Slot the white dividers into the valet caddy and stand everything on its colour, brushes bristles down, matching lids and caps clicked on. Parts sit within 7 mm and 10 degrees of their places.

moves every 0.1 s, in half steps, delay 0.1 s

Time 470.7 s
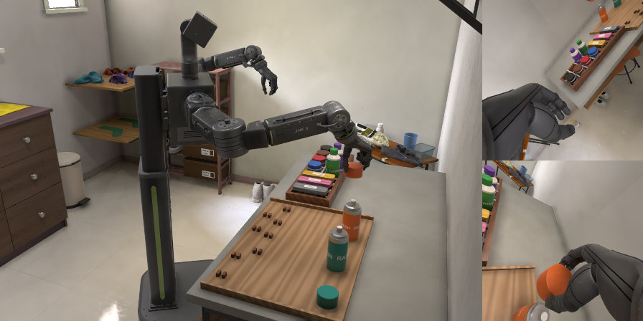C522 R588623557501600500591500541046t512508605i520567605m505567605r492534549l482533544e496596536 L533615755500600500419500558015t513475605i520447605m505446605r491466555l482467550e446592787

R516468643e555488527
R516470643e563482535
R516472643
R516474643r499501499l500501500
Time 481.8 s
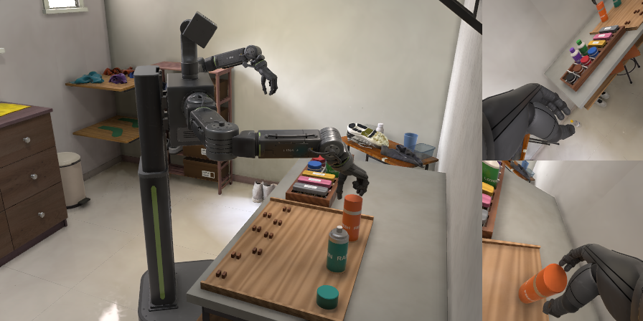C522 R584641540500600500591500541060t512502605i520575606m505575606r491534556l482532550e490598534 L533615755500600500419500558015t513475605i520447605m505446605r491466555l482467550e446592787

R504530503
R498528501t500502500i500496500m500497500
R498520501t500505500i500494500m500495500
R498512501i500494500m500495500
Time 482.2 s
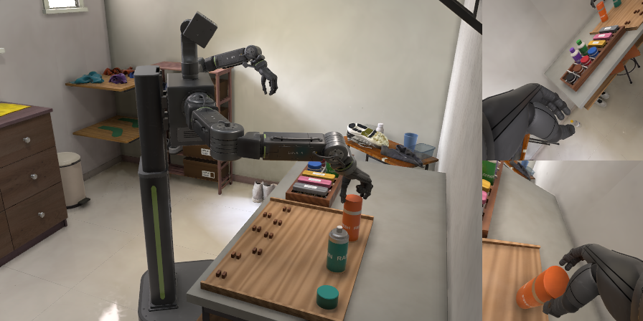C522 R585645540500600500591500541060t512503605i520575605m505576605r491534556l482532550e491599534 L533615755500600500419500558015t513475605i520447605m505446605r491466555l482467550e446592787

Rt500504500i500494500m500495500
R498502501t500504500i500494500m500495500
Rt500504500i499500500m500495500
Rt500501500i499499500m500499500
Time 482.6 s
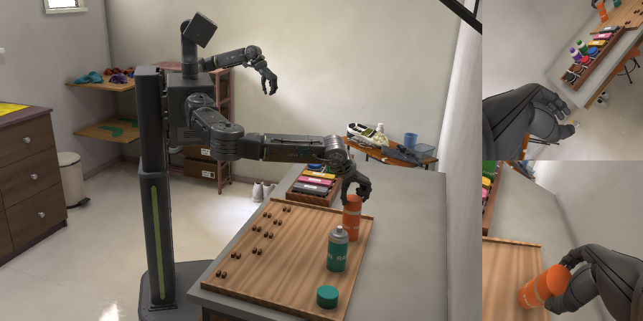C522 R585647540500600500591500541049t512507605i520569605m505569605r491534556l482532550e491599534 L533615755500600500419500558015t513475605i520447605m505446605r491466555l482467550e446592787

Rt501505500i499497500m500498500r500500499
Rt501510500i500494500m500496499r500500497l501501498
Rt501513499i500493500m500494499
Rl501500498
R497488499t501518498i499490499m500491498r500500498l500500498
R498472501t501521496i499488498m500489497r500500498l500500498
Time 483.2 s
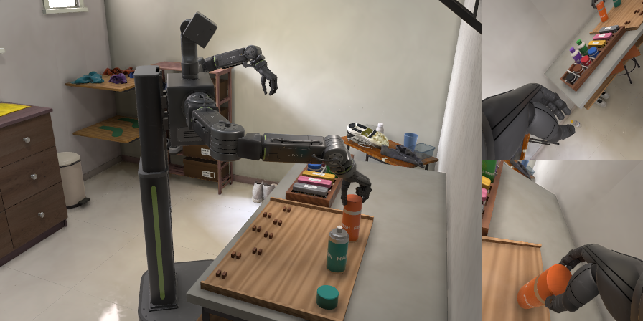C522 R585647540500600500591500541046t513509605i521568605m505568605r492534552l483533547e491599534 L533615755500600500419500558015t513475605i520447605m505446605r491466555l482467550e446592787

R500442509t501523496i498486498m500488497r500500498l500500498
R502408523t501524496r500500498l500500498
R504388547r500500498
R506388574
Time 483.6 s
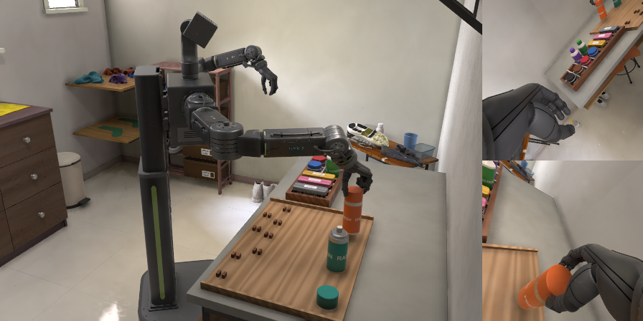C522 R586636543500600500591500541046t512509605i520567605m505568605r492534550l482533545e492598534 L533615755500600500419500558015t513475605i520447605m505446605r491466555l482467550e446592787

R511404599t502524496i499487498r500501498l500501498
R514426619
R516446632
R517460640
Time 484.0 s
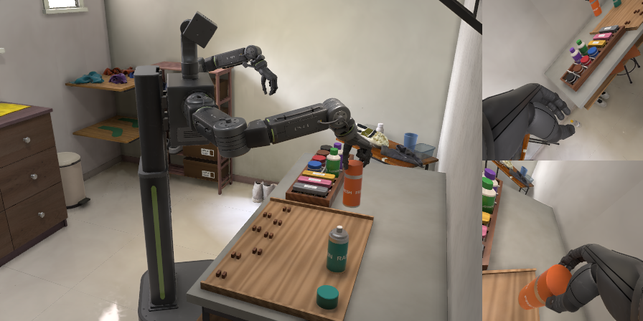C522 R588623557500600500591500541045t512509605i521567605m505568605r492535548l482534543e495596535 L533615755500600500419500558015t513475605i520447605m505446605r491466555l482467550e446592787

R516468643r500501499l500501500e553482528
R517470644
R517470644
R516472643
